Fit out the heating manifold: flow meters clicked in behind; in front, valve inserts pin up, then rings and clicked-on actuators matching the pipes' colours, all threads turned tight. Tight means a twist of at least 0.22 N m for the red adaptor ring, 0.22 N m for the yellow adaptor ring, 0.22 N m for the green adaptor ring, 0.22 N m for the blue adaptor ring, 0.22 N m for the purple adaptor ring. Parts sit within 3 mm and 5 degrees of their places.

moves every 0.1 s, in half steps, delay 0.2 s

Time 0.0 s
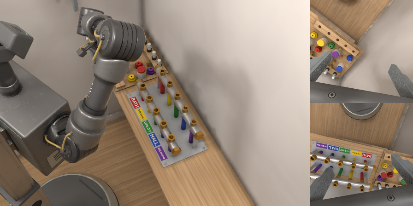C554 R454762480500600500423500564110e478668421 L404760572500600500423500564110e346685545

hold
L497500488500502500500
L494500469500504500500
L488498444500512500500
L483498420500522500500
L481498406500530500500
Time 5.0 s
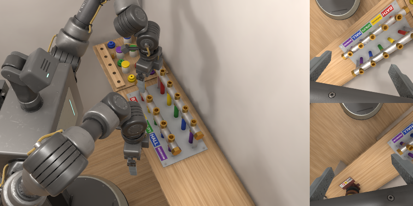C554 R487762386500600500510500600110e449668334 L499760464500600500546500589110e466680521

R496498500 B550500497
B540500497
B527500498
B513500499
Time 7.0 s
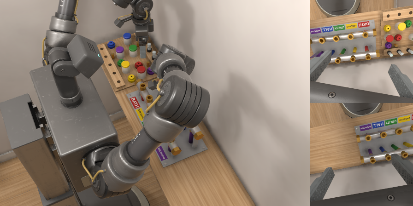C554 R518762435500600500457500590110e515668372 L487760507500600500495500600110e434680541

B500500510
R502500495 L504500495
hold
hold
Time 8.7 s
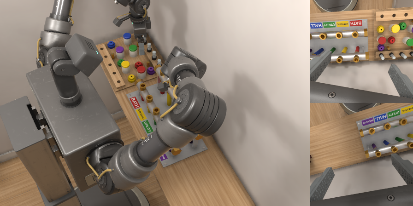C554 R528762430500600501467499595110e525672367 L486771521501600500487500599110e429687547

R547500429500542500500e526530433 L535600568501500492460e527584547
R546500426500542500500e517528433 L537600569503500493460e523582541
R545500424498540499500 L539600570503500493465e520588539
R540500424498538499500 L535600568501500494500
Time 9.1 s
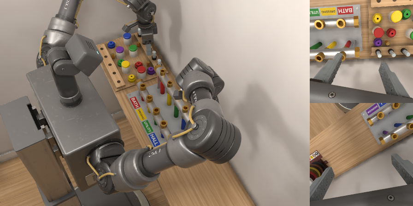C554 R539762416500600501497499600110e532678352 L493792535505600500487501599064e435703556

R538498425498536499500 L535600570501500494500
R536498429500532500500 L533598567501500492500e516588523
R530500441500522500500 L528592554
R521500459498510499500 L521582538502500495500
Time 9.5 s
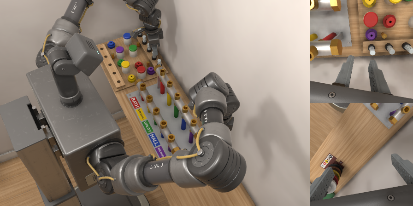C554 R548762400500600500525500597110e533683338 L500813550509600500488501599029e439720563

R510500478 L512562523
L506544511
L503520503
hold
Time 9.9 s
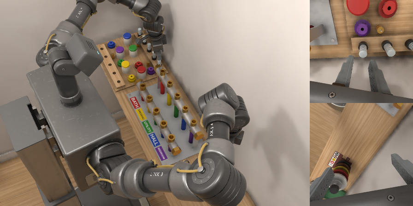C554 R553762390500600500535500594110e532686331 L505831559511599502488500599029e442734566

L501498498
hold
hold
hold
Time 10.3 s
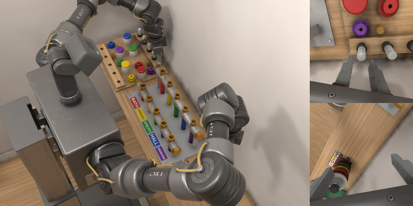C554 R553762390500600500535500594110e532686331 L505833559512599502488500599029e443736566

L500522500
L500544500
L500556500
L502552501e512530499
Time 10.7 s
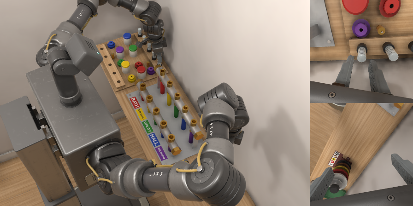C554 R553762390500600500535500594110e532686331 L505836559512599502488500599029e443737566

L500532500e511512496
Le503502499
hold
L500498500
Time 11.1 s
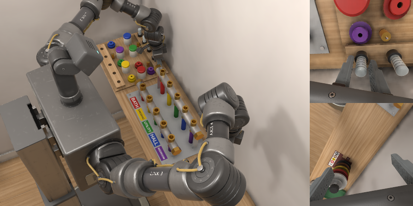C554 R553762391500600500535500594110e532686331 L505845559512599502488500599029e445742565

hold
L500500500500500500479
L500500500
hold
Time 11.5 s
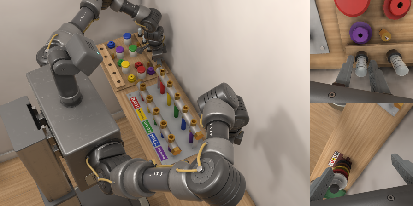C554 R553762391500600500535500594110e532686331 L505845559512599502488500599029e445742565

hold
hold
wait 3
L500484500
L500468500
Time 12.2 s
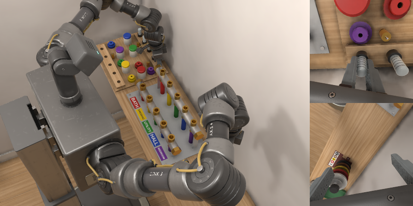C554 R553762391500600500535500594110e532686331 L505845559512599502488500599017e445742565

L501448498
L501432494
L505410483500502500500e492442494
L510396467499506502500e497432488
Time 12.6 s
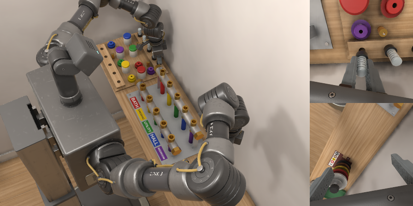C554 R553762391500600500535500594110e532686331 L505837559512599502488500599017e444739566

L517394446499510502500e509432480
L522406426499512502500e520440474
L530420408500514500500e534446467
L534438395500514500500e547454459
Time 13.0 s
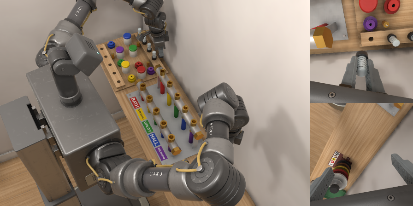C554 R553762391500600500535500594110e532686331 L508816551512599501492500600017e443726563

L535458386500512500500e558466454
L536470385500512500500e561474451
L536480380497514501500e566480444
L537484378497514501500e570482437
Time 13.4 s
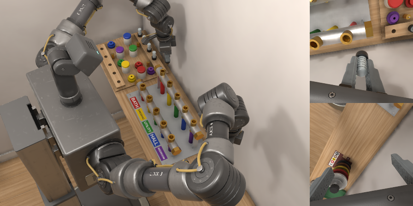C554 R553762390500600500535500594110e532686331 L515804528512599501502499600017e453716555

L536486380500512500500
L538486379500512500500
L539486377498514499500
L537486378498514499500e559488417
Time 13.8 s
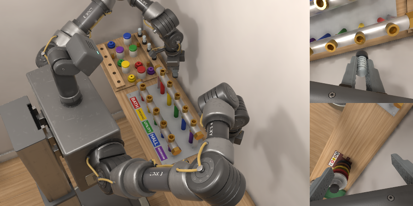C554 R553762391500600500535500594110e532686331 L523801503512599499511500599017e467712542

L537486378498514499500e556486409
L538486381500512500500e552490403
L537488383500512500500e548496401
L535492386501510498500e541500402
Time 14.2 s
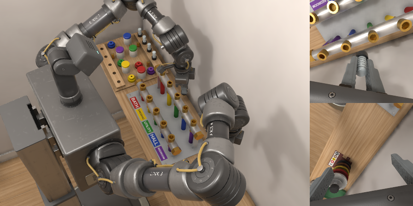C554 R553762391500600500535500594110e532686331 L530798481512599497520500598017e480710524

L530508404499506497500e535510417
L520526430498504499500
L510536463
L505534489
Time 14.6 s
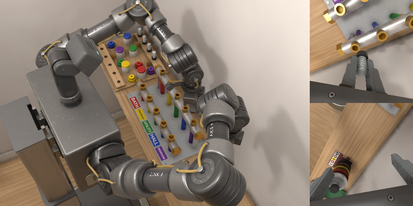C554 R553762390500600500535500594110e532686331 L538798456512599497527500596017e490710504

L502522501
hold
hold
hold
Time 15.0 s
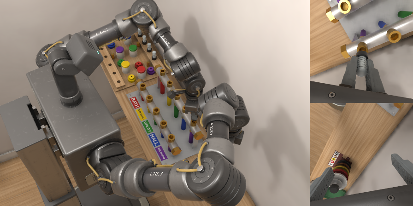C554 R553762391500600500535500594110e532686331 L539804453511599496528501596017e493715500

hold
L499502502
L499506502
L500508500
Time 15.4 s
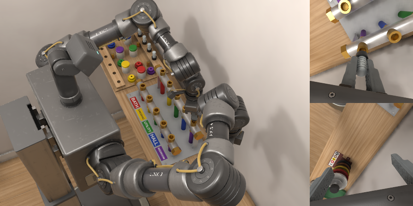C554 R553762390500600500535500594110e532686331 L539804453512599496528501596017e493715500

L500510500
L500514500
L500516500
L500516500
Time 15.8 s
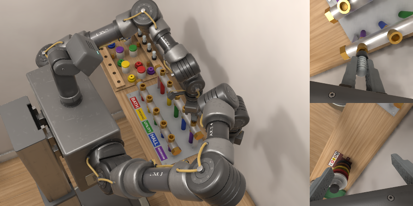C554 R553762390500600500535500594110e532686331 L539806453512599496527501596017e493717500

L500516500
L498516499
L500516500
L500522500
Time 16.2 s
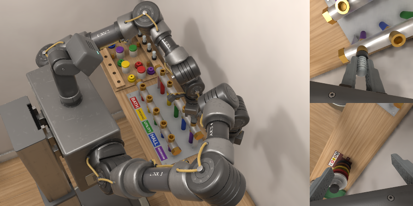C554 R553762390500600500535500594110e532686331 L539809453511599496527501596017e494719500

L500526500502500501500
L500528500
R506502501
L500526500499500502500
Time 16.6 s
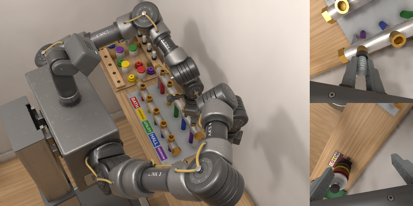C554 R552762390500600500535500594110e532686331 L539810453513599497527500596017e494720500

hold
hold
L500516500
L500508500
L500500500
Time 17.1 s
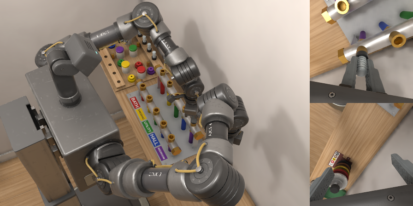C554 R553762390500600500535500594110e532686331 L539810453512599497527500596017e495720500

L500496500
L500494500
hold
hold
L500500500
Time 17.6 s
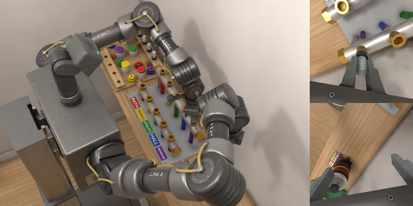C554 R553762390500600500535500594110e532686331 L539810453512599497527500596017e494720500

hold
hold
hold
L500500500500500500513
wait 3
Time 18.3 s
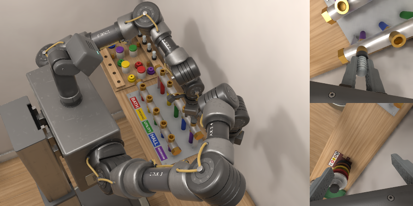C554 R553762390500600500535500594110e532686331 L539810453512599497527500596017e494720500

hold
hold
L498482499
L497462501
L498448504
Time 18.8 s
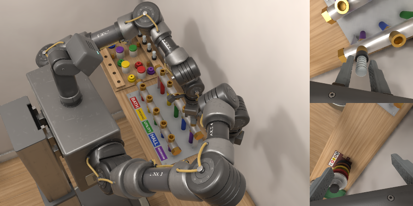C554 R553762390500600500535500594110e532686331 L539810453512599497527500596030e494720500

L496450509
L489464535
L480484565
L469502600500498500500e465492589
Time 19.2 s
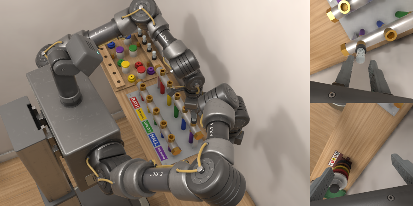C554 R553762390500600500535500594110e532686331 L539801454512599497527500596030e492714501

L460512620500496500500e454498602
L456516629500496500500e446504607
L456518629499496502500e440510605
L458518628499494502500e436512599
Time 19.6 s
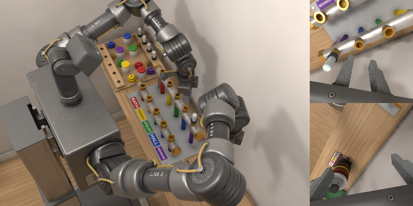C554 R553762390500600500535500594110e532686331 L531800475512599497525500597030e485712518

L458518628500494500500e433516593
L458518628502494501500e428512584
L457518627502494501500e425514576
L456518629500494500500e423516571
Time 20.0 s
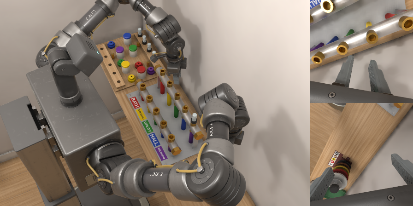C554 R553762390500600500535500594110e532686331 L522804502512599497522500598030e471715540

L457518627500496500500
L458516628502496501500
L459518626502494501500
L458520628500494500500e429518541
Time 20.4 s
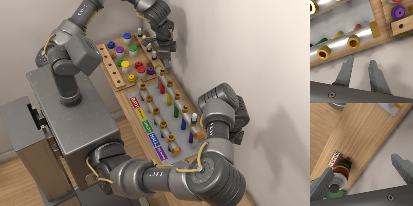C554 R553762390500600500535500594110e532686331 L514807526512599497519501598030e454718555

L458524628500494500500
L461538623502494501500
L464556611
L471574585502496501500e477562523
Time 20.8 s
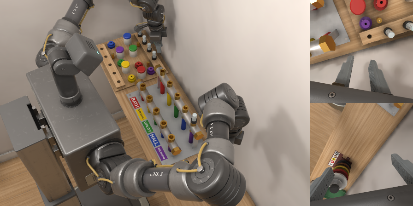C554 R553762390500600500535500594110e532686331 L504812556512599498514501599030e439723564

L481582557e488562517
L491572529e499544508
L498548510
L500524500
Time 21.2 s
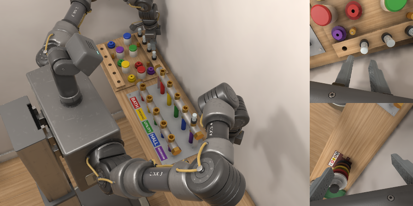C554 R553762391500600500535500594110e532686331 L499828573511599498512500599030e434734568

hold
hold
hold
L503512499
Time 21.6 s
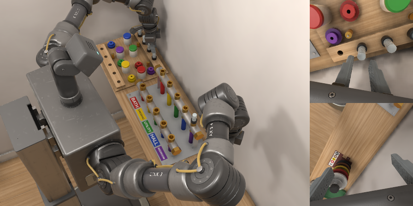C554 R553762390500600500535500594110e532686331 L498833573511599499512500599030e435738569

L503526499
L503540499
L500546500
L500542500
L500534500499500497500
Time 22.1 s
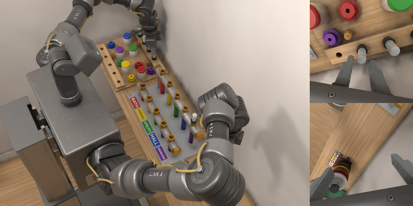C554 R553762390500600500535500594110e532686331 L499837573511599499512500599030e436740569

L498520499
hold
hold
L500500500500500500479
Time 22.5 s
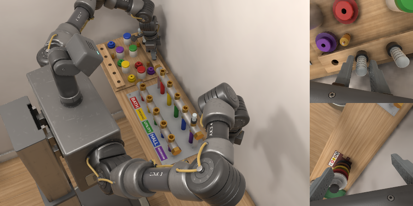C554 R553762390500600500535500594110e532686331 L499845573512599498512500599030e437745569

hold
hold
hold
hold
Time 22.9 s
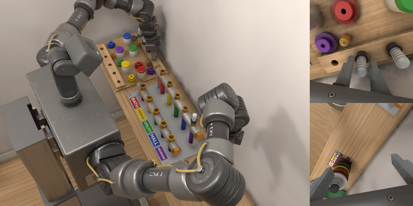C554 R553762390500600500535500594110e532686331 L499845573512599498512500599021e437745569

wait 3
L500482500
L501464498
L502440496
L503424488e493450497
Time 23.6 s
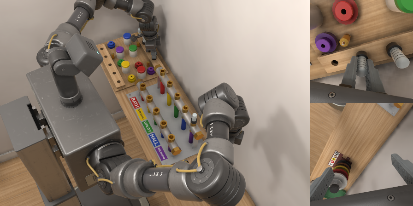C554 R553762390500600500535500594110e532686331 L499844573512599498512500599017e436745569

L509402471
L516392448501502503500
L524398421501504503500
L531416400500506500500
